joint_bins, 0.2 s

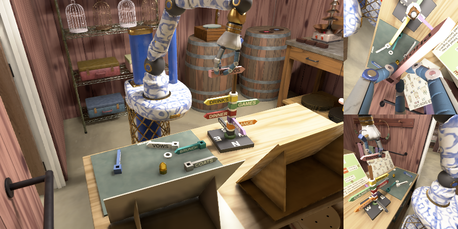R joints -31 21 -9 72 -10 94 24, 489 135 378, -2 -26 -97, 100 -3 -2, 24, tips 0 -16 150, 13 9 147, -26 13 146. Torso joints 589. Base. Camera 1335 -412 731, -82 32 -48, 38 92 -4

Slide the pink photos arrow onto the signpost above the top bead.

116 141 132 98 130 150 145 17 128 128 128 128 128 128 128 128 128 128 128 128 128
